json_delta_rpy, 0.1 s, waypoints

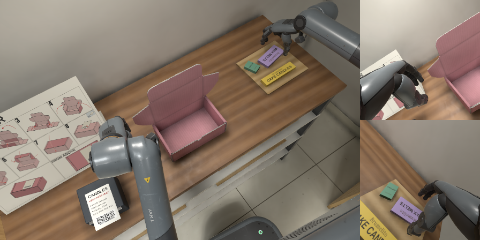R 689 -398 74, 0 0 -100, 95 33 0, 80, tips 17 -2 124, 28 95 125, 6 95 125, -13 40 67. L 516 247 199, 9 -14 -99, -99 -9 -7, 33, tips 17 -22 123, 26 -71 124, 6 -72 124, -13 -40 67. Base. Camera 158 201 858, 46 -15 -88, -43 -90 -7

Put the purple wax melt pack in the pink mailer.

{"right": {"position": {"x": 0.2, "y": -0.7, "z": -17.3}, "rotation": {"roll": -0.1, "pitch": -0.1, "yaw": 0.0}, "thumb": {"thumb_x": 0.1, "thumb_y": 0.1, "thumb_z": 0.0}, "index": {"index_x": 0.2, "index_y": 0.2, "index_z": 0.0}, "middle": {"middle_x": 0.0, "middle_y": -0.4, "middle_z": 0.0}, "ring": {"ring_x": -0.1, "ring_y": 0.0, "ring_z": -0.1}}, "left": {"position": {"x": 0.4, "y": 0.0, "z": -0.2}, "rotation": {"roll": 0.4, "pitch": 0.1, "yaw": -0.7}, "grip": 0.33, "thumb": {"thumb_x": 0.4, "thumb_y": -0.5, "thumb_z": -0.3}, "index": {"index_x": -0.2, "index_y": -0.2, "index_z": 0.0}, "middle": {"middle_x": 0.0, "middle_y": -0.2, "middle_z": 0.1}, "ring": {"ring_x": 0.0, "ring_y": 0.0, "ring_z": -0.1}}}
